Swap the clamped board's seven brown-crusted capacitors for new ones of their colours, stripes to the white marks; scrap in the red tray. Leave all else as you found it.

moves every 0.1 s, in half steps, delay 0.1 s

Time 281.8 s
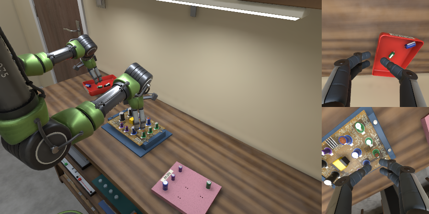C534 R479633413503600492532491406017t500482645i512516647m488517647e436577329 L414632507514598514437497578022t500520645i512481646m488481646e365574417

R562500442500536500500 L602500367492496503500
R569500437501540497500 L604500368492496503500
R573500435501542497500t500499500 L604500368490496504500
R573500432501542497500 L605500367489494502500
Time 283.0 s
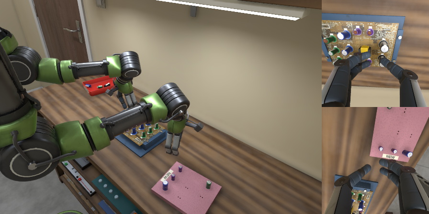C534 R515633380498600494461494408019t500482645i512517646m488517647e434577324 L466632440506600502431503572022t500520645i512481646m488481646e389568407

R571500433499542498500 L572498407492496503500
R569498437499540498500 L560498419
R566498439502540499500 L552498432494498502500
R559498444502536499500 L540498444
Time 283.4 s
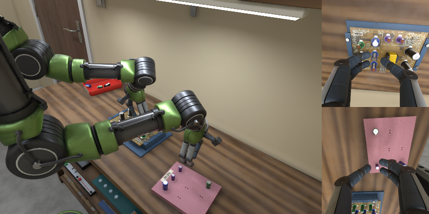C534 R527633369497600495440494420019t500482645i512517646m488517647e438577325 L478632424504600499429504571022t500520645i512481646m488481646e402561403

R553498450502532499500 L532500456496498500500
R544506458499526498500 L522512467
R535518466499522498500 L515524479
R528532473499518498500 L509540487
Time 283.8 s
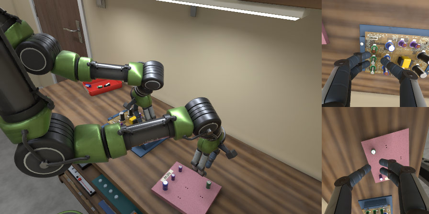C534 R537634360496600496426494433019t500482645i512517646m488517647e442576326 L483633416504600497429505570022t500520645i512481646m488481646e409556401

R520540480502512499500 L505544492
R513538487502508499500 L500542496
R506530494 L499532498
R501518497499502498500 L497520499
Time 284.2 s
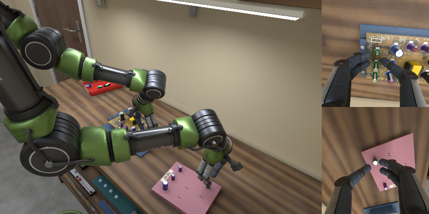C534 R540641357496600497421495439019t500482645i512517646m488517647e445576326 L485641415504600497429505570022t500520645i512481646m488481646e414552400

hold
hold
L496496500500500500500
hold
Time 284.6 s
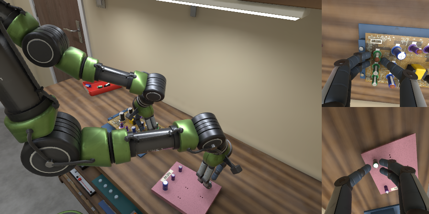C534 R541643357496600497421495439019t500482645i512517646m488517647e445576326 L485643415504600497429505570022t500520645i512481646m488481646e416550400

L497498499
hold
hold
hold
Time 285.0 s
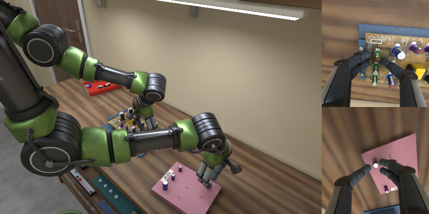C534 R541643357496600497421495439019t500482645i512517646m488517647e445576326 L485643415503600497429505570022t500520645i512481646m488481646e417550400

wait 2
L494498502
R497498502
L494498502
hold
R497498499
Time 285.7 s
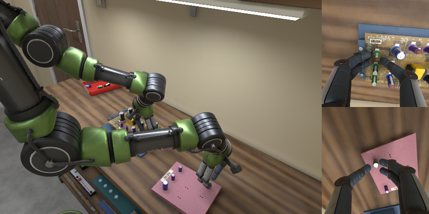C534 R541643357496600497421495439019t500482645i512517646m488517647e445576326 L484643415504600497429505570022t500520645i512481646m488481646e416550400

L496498500
hold
Rt500501500 L494496502
R497498499500498500500 L491496501
R497502499 L491496501
R497504499501498502500 L493498500499498498500
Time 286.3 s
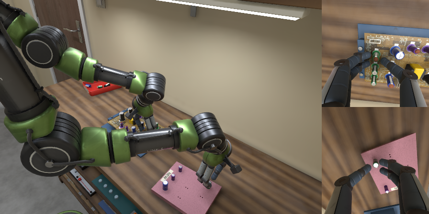C534 R540643357496600497421495439018t500482645i512517646m488517647e445576326 L484642415503600497429505570022t500520645i512481646m488481646e415551400

R497508499 L497498499
R497510499500498500500
R497512499 L500498500500500500500
R497512499 L497498499
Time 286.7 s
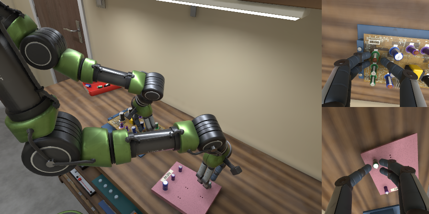C534 R540644357496600497422495438018t500482645i512517646m488517647e446576326 L484642415504600496428505569022t500520645i512481646m488481646e414552401

R497510499
R498506501
R497504499
hold
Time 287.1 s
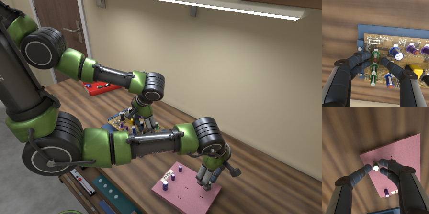C534 R540646357496600497422495438018t500482645i512517646m488517647e446576326 L484642415504600496428505569022t500520645i512481646m488481646e415552401

R497500499
hold
hold
L498496501t500496500i500505500m500504500
hold
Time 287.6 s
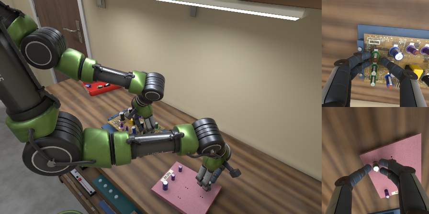C534 R540647357496600497422495438018t500482645i512517646m488517647e446576326 L484643415504600496428505569022t500520645i512481646m488481646e415552401

Lm500504500
L496500500t500496500i500505500m500504500
L496498500t500496500i500505500m500504500
L494498502i500505500m500504500
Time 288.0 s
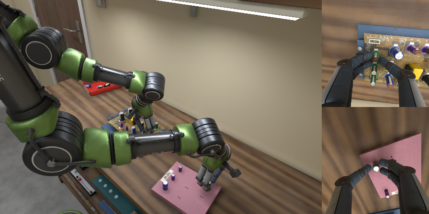C534 R540647357496600497422495438018t500482645i512517646m488517647e446576326 L484642415504600496428505569013t500516645i512486647m488486646e415551401

Lt500496500i500500499m500504500
L492500503t500501500i500499499m500504500
L493498504m500504500
Lm500504500
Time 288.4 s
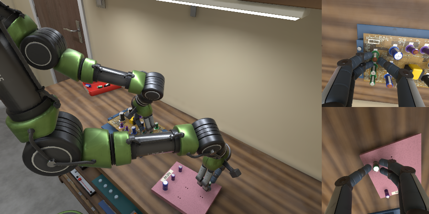C534 R540647357496600497422495438018t500482645i512517646m488517647e446576326 L483642415504600496428505569009t500513645i512485647m488490646e414552401

L494496502m500505500
L496494500m500499500
L496492500t500489495i500511496m500507496
L496490500t500477489i500520492m500515492
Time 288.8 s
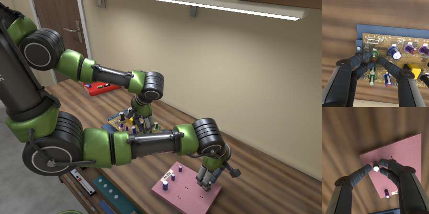C534 R540647357496600497422495438018t500482645i512517646m488517647e446576326 L483642416504600496428505569010t500515645i512483647m488493646e413553401

L496488500t500471483i500526488m500522488
L497484499t500477486i500526488m500517491
L498478501t500478487i500529486
L498474501
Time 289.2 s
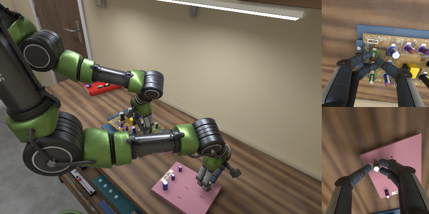C534 R541647357496600497422495438018t500482645i512517646m488517647e446576326 L483641416504600496428505569000t500507642i512484647m488503642e412554401

hold
hold
hold
L497498499
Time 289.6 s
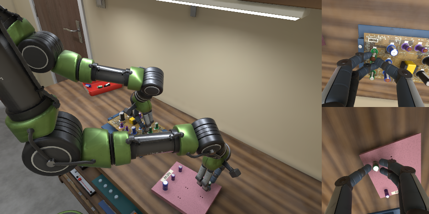C534 R540647357496600497422495438018t500482645i512517646m488517647e446576326 L483638416504600496428505569000t500506642i512484647m488503642e411555401

hold
hold
R496496500t500504500i500496500m500495500 L496488500500502500500t500482490i500526488m500511494
R497496502t500505500i500495500m500494500 L493478504499504498500t500487494i500522490m500507496
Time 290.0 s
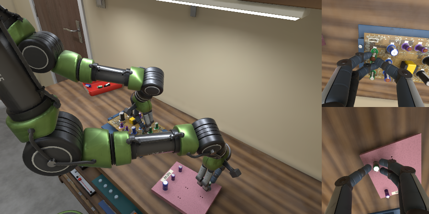C534 R540647357496600497422495438018t500482645i512517646m488517647e446576326 L483638416504600496428505569000t500506642i512484647m488503642e411555401

L488464515498506497500t500490496i500519492m500505498
R498498501t500505500i500495500m500494499 L482458531498508497500t500492497i500518492m500503498
Rt500505500i500495500m500494500 L470460557498508497500t500493497i500516493m500502499
Rt500501500i500495500m500494500 L454470581500508496500t500494498m500502499
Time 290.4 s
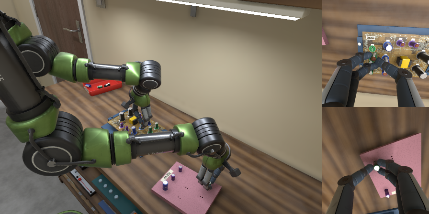C534 R540647357496600497422495438007t500487646i512512647m488511647e446576326 L481632419505600495431507572000t500508643i512485647m488502643e407558402

Rt500504498i500497499m500497499 L430482603m500502499
R497498499t500508496i500495497m500494497 L410492616500502500500t500495499i500515494m500501500
R497490499t500513494i500493496m500492495 L396496623500496504500
R496476500 L388498625500492507500t500494498
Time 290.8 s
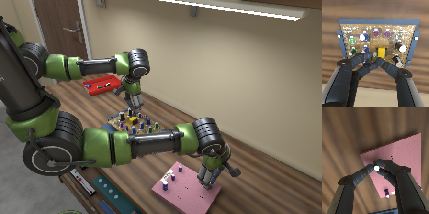C534 R540646357496600497422495438004t500489645i512510646m488509647e446576326 L470629436506600494433508574000t500509644i512485647m488501643e396565407

R490458506500494500500i500492497m500491496 L385498625500488507500t500493497
R480446517500488500500 L385496625500486507500
R464444532500476500500 L386498627499484506500
R447448548500464500500 L389498627500484504500i500514495
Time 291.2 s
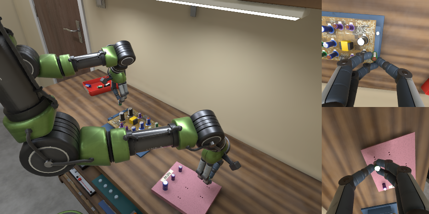C534 R539640359496600497425495434003t500490644i512510646m488509646e445576326 L452629458503600494428506569000t500509644i512485647m488501643e385569412

R429464564500452500500 L390498626502482503500
R416480577500440500500 L393498627502482503500t500494498
R405492589500434500500 L396498623503482501500
R399498595500428500500 L400498622503482501500
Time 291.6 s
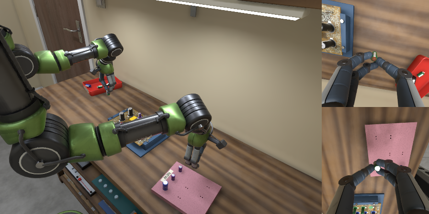C534 R527634370498600495447495416002t500490644i512510646m488509646e439576325 L434629481501600494421505561000t500509644i512485647m488501643e379570419

R396498597500428500500 L404498618504482500500
R396500597498426501500 L408498613504484500500
R396498597498426501500 L416500603504486500500
R398498597498426501500 L424502593504490500500
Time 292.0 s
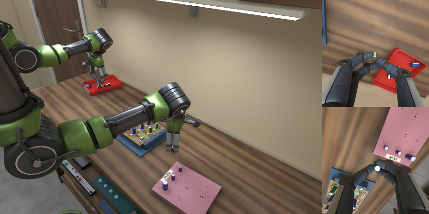C534 R510634387501600493487493401002t500490644i512510646m488509646e435577325 L418629501503600495415505553000t500510644i512485647m488501643e376568427

R397498596501428502500 L435508581504492500500
R401500594501430502500 L445516566504494500500
R409500584499436503500 L455522552503496498500
R423500573499444503500 L464528540
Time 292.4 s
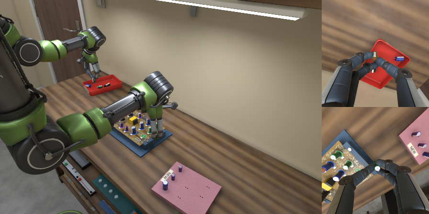C534 R493634404503600493529492405002t500490644i512510646m488509646e436577327 L407631515503600497413504548000t500510644i512485647m488501643e375566435

R440508555499456503500 L473528529502498499500
R456518539501468502500 L482528516
R473524524500482500500 L489522509
R486522511 L496516505
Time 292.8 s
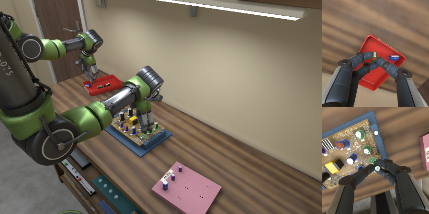C534 R483636413505600493552492415002t500490644i512510646m488509646e439576332 L403636521504600498412505548000t500510644i512485647m488501643e374564439

R494514502500496500500
hold
hold
R501500497
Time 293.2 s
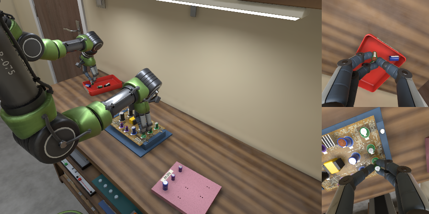C534 R482639414505600493555492417002t500490644i512510646m488509646e439576333 L403638521504600498412504547000t500510644i512485647m488501643e374563440

hold
L499500498499500498500
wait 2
R501500497
hold
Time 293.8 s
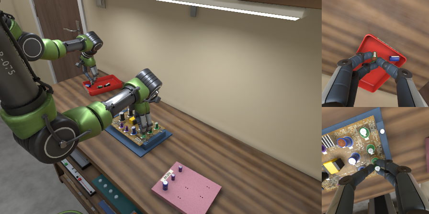C534 R482639414505600493555492417002t500490644i512510646m488509646e439576333 L403638521505600497412505547000t500510644i512485647m488501643e374563440

hold
R500500500497500499500 L500500496
R500500500494500499500 L498504494
R498502501 L498512494
R498504501 L498518494
R499506498497500499500 L500526496
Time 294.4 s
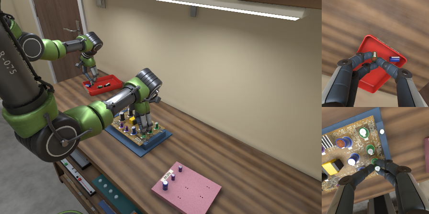C534 R483639414505599491554490417002t500490644i512510646m488509646e440576334 L402639521505600497412505547000t500510644i512485647m488501643e374563440

R501506497 L500532496
R501506497 L498536497
R499508498 L499534498
R499510498 L499526498
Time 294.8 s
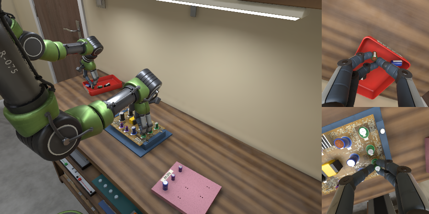C534 R483640415505599490554489417002t500490644i512510646m488509646e440576335 L402645520504600497412505548000t500510644i512485647m488501643e375562441

R498514497 L499516498
R500516496 L501508497
R498518494
R498516494
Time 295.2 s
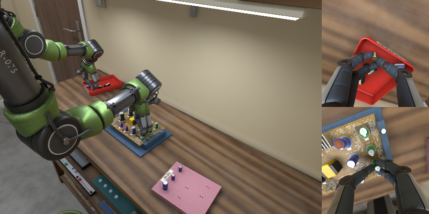C534 R482641415506599490554489417002t500491644i512510646m488509646e440576335 L402648521505600497412505547000t500509644i512485647m488501643e376561443

hold
R500512496
hold
hold
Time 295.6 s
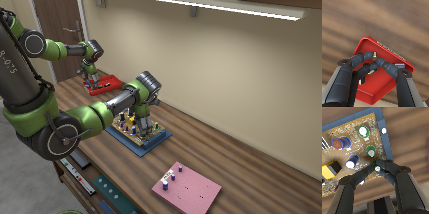C534 R482642415506599490554489417002t500491644i512510646m488509646e440576335 L402648521505600497412505547000t500509644i512485647m488501643e376561443

R498508494t500507498i500494498m500493498 L499500498t500495498i500510496
R498506494t500502499i500498499m500498499 L499498498t500498500i500504499m500501500
R498504494t500499500i500501500m500501500 L499496498t500501500i500499500m500499500
R500502496t500498500i500502500m500502500 L501494497t500502500i500498500m500498500
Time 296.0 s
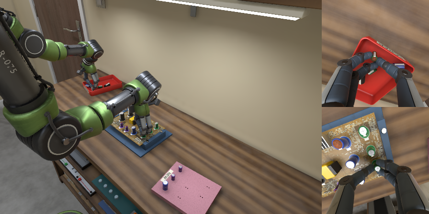C534 R482642415506599490554489417002t500490644i512510646m488509646e440576335 L402648521505600497412505547000t500510644i512485647m488501643e376561443

R500500496t500497500i500504500m500504500 L501484497t500504500i500497500m500496500
R500496496 L501472494t500505500i500496499m500495500
R500488496t500498500i500503500m500503500 L509456487500506500500t500509500i500494499m500485502
R500476496 L522444474500514500500t500506501i500498500m500485503
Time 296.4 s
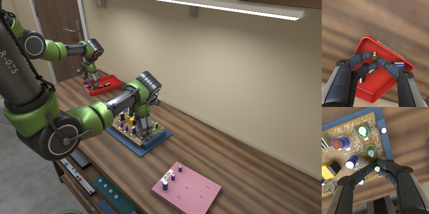C534 R482642414505599490554488417009t500487644i512513646m488512646e440576335 L403646521505600497412505547006t500513644i512482647m488498643e375562442

R500466496502502499500 L545438455500528500500t500504501i500501500m500487503
R502460492 L568442431500540500500i500502500m500492502
R505464482500506500500m500502500 L593456408500556500500
R509474473500508500500t500499500 L609472391500566500500t500501500
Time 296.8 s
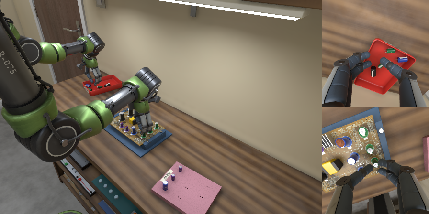C534 R482638414506599490554489417011t500486644i512515646m488513646e439576334 L409637514504600497419505559021t500519645i512480647m488484646e374566434

R515486460501512502500t500498500 L621486381500572500500
R518496451503514501500t500498501 L623494377500574500500
R524498437503518501500 L625498376500576500500
R528500428502522499500t500499501 L623500377499576498500
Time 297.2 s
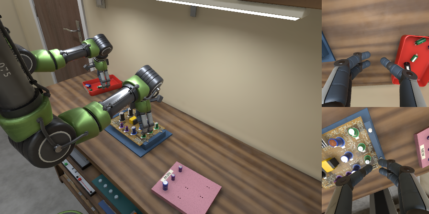C534 R485634408504599491549490413014t500485645i512515646m488515646e437576330 L428633495502600496449505586022t500520645i512480647m488482647e374571421

R531500419502524499500 L623500377499576498500
R532500416502526499500 L624500379499576498500
R534498415502526499500 L624498379499574498500
R534498415502526499500 L623498380499574498500
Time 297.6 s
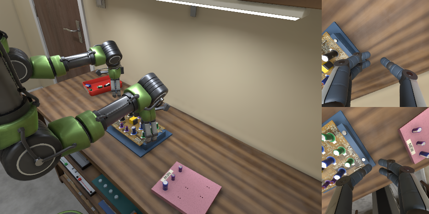C534 R490635395503600492537491407015t500484646i512515646m488515646e432577323 L449633474500600495492505600022t500520645i512480647m488482647e377572414

R533500413502524499500 L617498386499570498500
R531500414503524501500 L609500391499568498500
R531498414503526501500 L599498402499560498500
R532498416503526501500 L587498414499554498500
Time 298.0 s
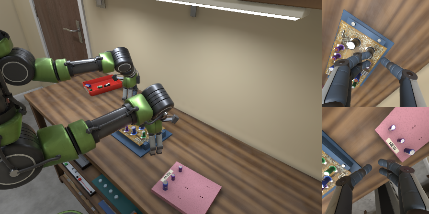C534 R495634381502600493522493403015t500484646i512515646m488515646e426577319 L469633453497600496534505594022t500520645i512480647m488482647e383570409

R531498419502526499500 L573498428499544498500
R529500422502524499500 L560500441499536498500
R526504429500520500500 L545504455499528498500
R523510438500518500500 L531510466499520498500
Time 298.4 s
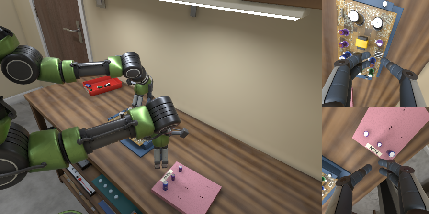C534 R501634366501600495507495400015t500484646i512515646m488515646e422576318 L483633440496600497559505581022t500520645i512480647m488482647e391567407

R517522452500514500500 L518522479499512498500
R511532465500510500500 L509532487499508498500
R505534478500506500500 L503536493
R502528489 L501530497
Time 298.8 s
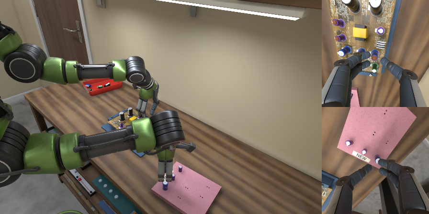C534 R504638357500600495498495400015t500484646i512515646m488515646e421576319 L487637435496600496567505574022t500520645i512480647m488482647e394566406

R500516496
hold
L496500500
L496500500
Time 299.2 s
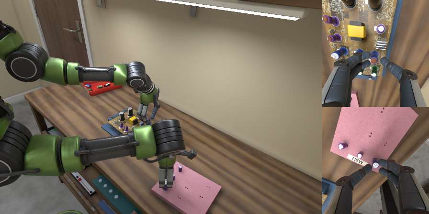C534 R505642356500600495497495400015t500484646i512515646m488515646e421576320 L488641435497600496567505574022t500520645i512480647m488482647e395565407

hold
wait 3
R497498502 L500498500
hold
hold
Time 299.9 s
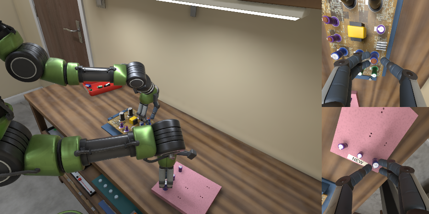C534 R505642356500600495497495400015t500484646i512515646m488515646e421576320 L488641435497600496567505574022t500520645i512480647m488482647e395565407

hold
R497500499t500497500i500503501m500503501 L496498500500498500500t500496500i500505500m500505500
R497502499 L493498500
R496504498 Lt500496500i500505500m500505500
R496506498499502498500t500499500m500501500 L496500500t500495500i500506500m500506500
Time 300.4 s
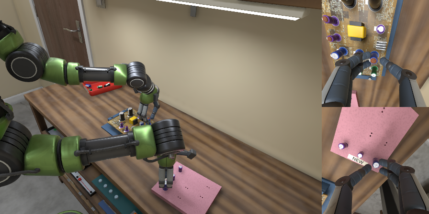C534 R505642356500600495497495400018t500482646i512516647m488517647e421576320 L488641435497600496567505574017t500518645i512483647m488484647e395565407

R497510499i500501500 Li500505500m500506500
R497512499 L498498501t500495500i500506500m500501500
R498514501 L497496499t500495498i500505498m500505498
R498512501 L497496499t500484492i500513494m500514493
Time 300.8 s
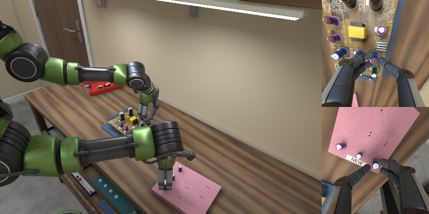C534 R504643356500600495496495400020t500481646i512518647m488518647e421576320 L487641435497600496567505574010t500514646i512487647m488488648e395565407

R497510499 L497492499t500474485i500521489m500523489
R497506499 L497486499t500478488i500518491m500519491
L498478501t500476487i500520490m500521490
L498472501t500474485i500522488m500523488
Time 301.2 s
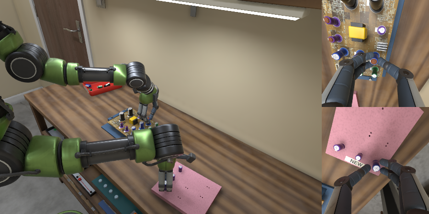C534 R505646356500600495496495400020t500481646i512518647m488518647e421576320 L487641435496600496567505574006t500512644i512489647m488489646e394566406

L498476501t500473483i500523487m500525487
Lt500474484
Lt500479489i500519491m500521490
Lt500483492i500516493m500518492
